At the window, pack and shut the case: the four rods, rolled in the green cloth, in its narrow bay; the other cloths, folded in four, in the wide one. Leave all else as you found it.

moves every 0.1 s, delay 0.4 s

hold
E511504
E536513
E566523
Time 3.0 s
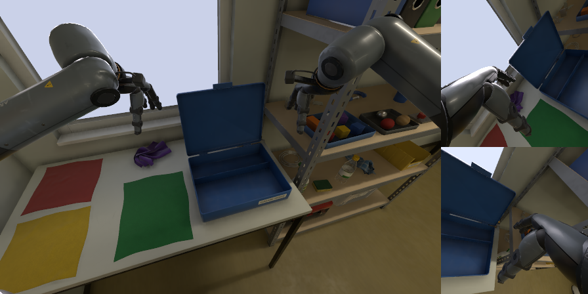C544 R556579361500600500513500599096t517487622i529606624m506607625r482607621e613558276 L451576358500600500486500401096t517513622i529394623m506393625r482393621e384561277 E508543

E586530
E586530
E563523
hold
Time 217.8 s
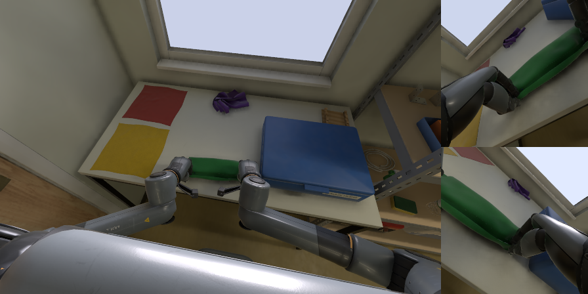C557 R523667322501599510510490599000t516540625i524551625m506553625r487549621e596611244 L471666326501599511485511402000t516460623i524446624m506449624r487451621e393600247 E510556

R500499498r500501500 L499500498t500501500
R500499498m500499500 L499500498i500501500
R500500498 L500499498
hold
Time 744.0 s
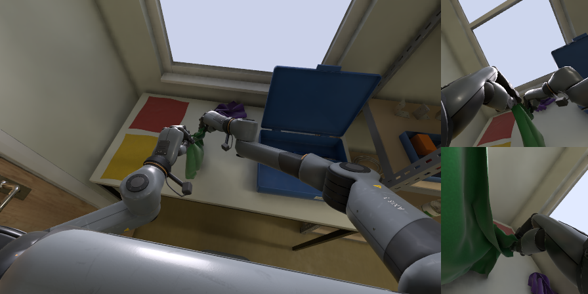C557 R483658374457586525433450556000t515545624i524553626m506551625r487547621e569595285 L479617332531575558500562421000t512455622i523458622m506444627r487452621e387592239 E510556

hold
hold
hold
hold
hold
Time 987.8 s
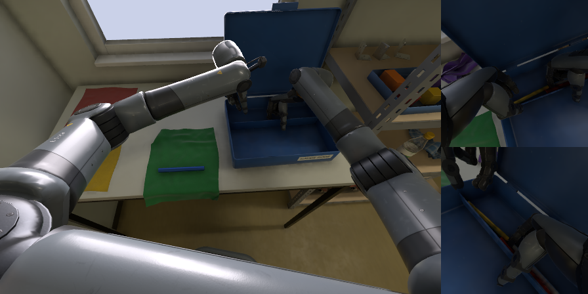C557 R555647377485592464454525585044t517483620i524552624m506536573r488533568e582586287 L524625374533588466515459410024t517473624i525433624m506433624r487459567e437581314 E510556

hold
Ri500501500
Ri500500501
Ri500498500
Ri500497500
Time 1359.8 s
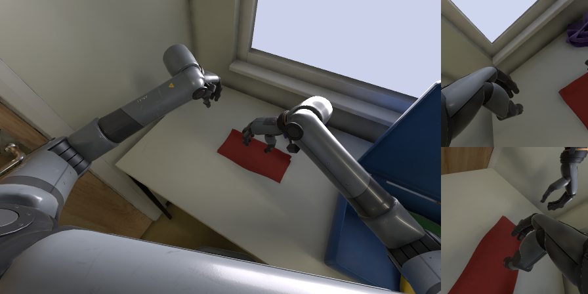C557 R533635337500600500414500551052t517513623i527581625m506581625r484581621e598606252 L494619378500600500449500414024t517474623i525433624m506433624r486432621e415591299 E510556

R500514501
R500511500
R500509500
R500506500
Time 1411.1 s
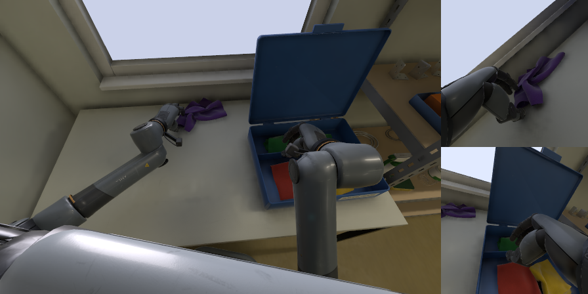C557 R549613322473593524535486593022t517527623i525566624m506566625r486566621e551624216 L461643375511588546481547414045t517483623i526422625m506422625r485422621e401606259 E510556

L501505501500513500500
L501505501500513500500t500505500
L500505500500514500500t499506500
L500505500499514500500
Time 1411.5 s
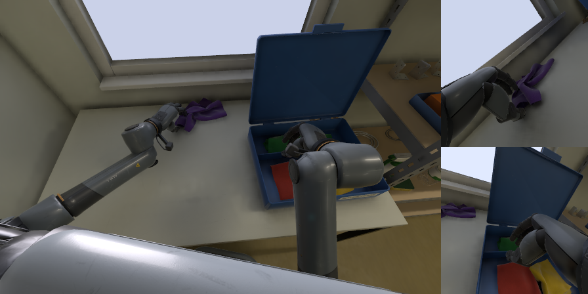C557 R549613322473593524535486593022t517527623i525566624m506566625r486566621e551624216 L462643375521586547465552422044t517483624i526422625m506422625r485422621e397602259 E510556

L501504500498513500500t499507500
L501504499498513500500
L500504499499514500500t499508500
L500504499499514501500
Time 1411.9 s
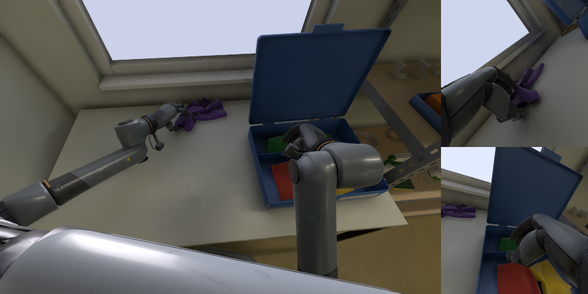C557 R549613322473593524535486593022t517527623i525566624m506566625r486566621e551624216 L463643375530586542450552430044t517482624i526422625m506422625r485422621e391593265 E510556

L501504499498513502500t500509500
L502504500497512504500
L502505500497511506500t500509500
L502505501495508508500e505483520
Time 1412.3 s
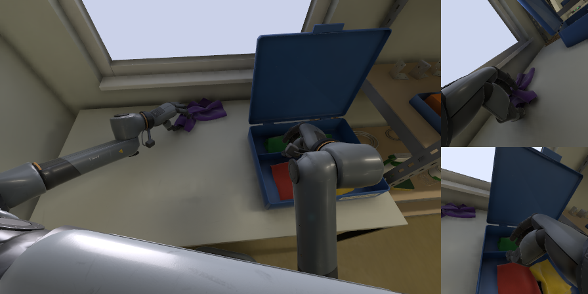C557 R549613322473593524535486593022t517527623i525566624m506566625r486566621e551624216 L464643374537586534437550441044t517482623i526422625m506422625r485422621e389584273 E510556

L501506501494506510500t500509501
L501507501493504511500
L501507500492502512500
L501508500492501512500
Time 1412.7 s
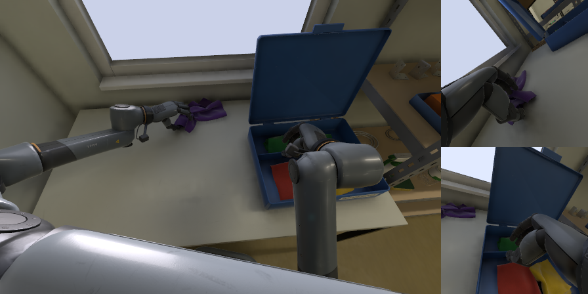C557 R549613322473593524535486593022t517527623i525566624m506566625r486566621e551624216 L465643374538589524425545452045t517484623i526422625m506422625r485422621e389577282 E510556

L500508501493501512500t499510500
L499508500494501511500
L499507500495500509500
L499507500496499507500
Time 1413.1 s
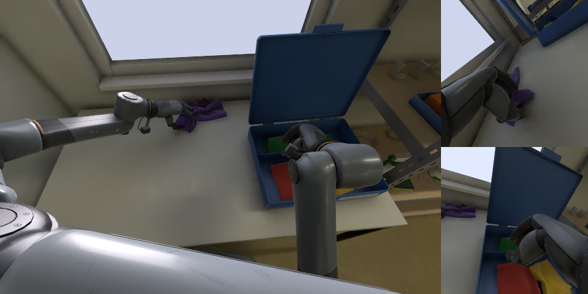C557 R549613322473593524535486593022t517527623i525566624m506566625r486566621e551624216 L466645374524596513416528453045t517483624i526422625m506422625r485422621e392567292 E510556

L499506500497499505500
L498505499498500503500t499505500
hold
Lt500502500
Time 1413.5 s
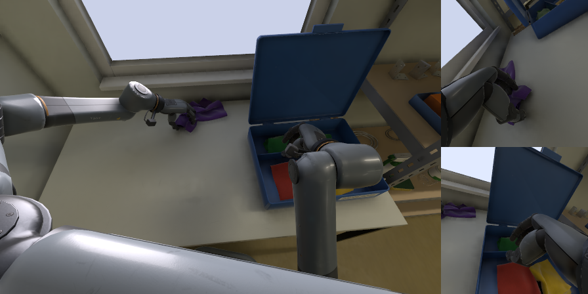C557 R549613322473593524535486593022t517527623i525566624m506566625r486566621e551624216 L466646374509599504413510452048t517487623i526422625m506422625r485422621e397558300 E510556

Lt500501501
Lt500500501
Lt500499501
Lt500499500
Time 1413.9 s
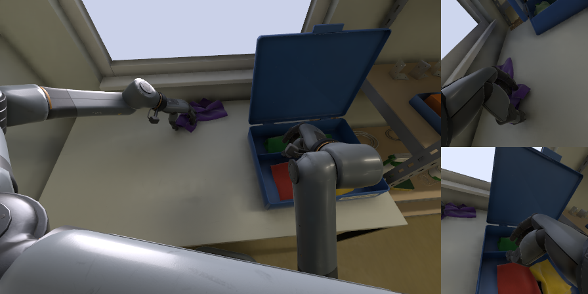C557 R549613322473593524535486593022t517527623i525566624m506566625r486566621e551624216 L466647374504600501413504451051t516489623i526422625m506422625r485422621e399556302 E510556

L499504500t500498500
hold
Lt500497499
hold
Lt500496499
L500503500t500495500
hold
Lt501495500
L500500500500500500500
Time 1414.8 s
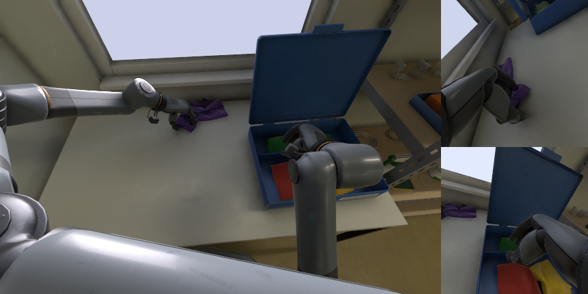C557 R549613322473593524535486593022t517527623i525566624m506566625r486566621e551624216 L466647374504600501413504452049t517488623i526422625m506422625r485422621e399556302 E510556

Lt501495500
L500499501t500499500
L500496500t500501500
L500491500t500502500
L500488500
L500486500
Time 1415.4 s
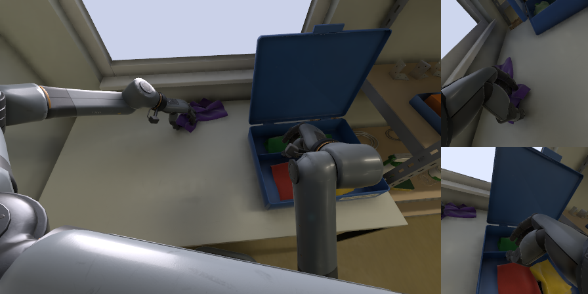C557 R549613322473593524535486593022t517527623i525566624m506566625r486566621e551624215 L466647373504600501413504452044t517483623i526422625m506422625r485422621e399555302 E510556

L500485499t500501500
L500486498
L501487495
L501488492
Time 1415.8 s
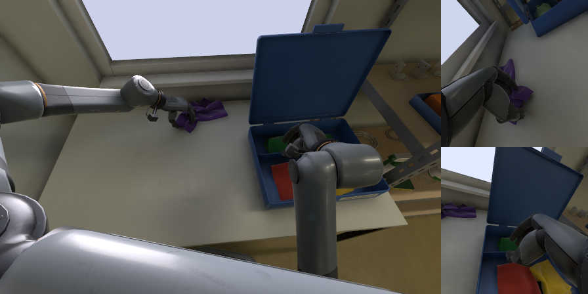C557 R549613322473593524535486593022t517527623i525566624m506566625r486566621e551624215 L466643374504600501413504451045t517484623i526422625m506422625r485422621e399553301 E510556

L501489491
L501491491
L500494493
L501496495
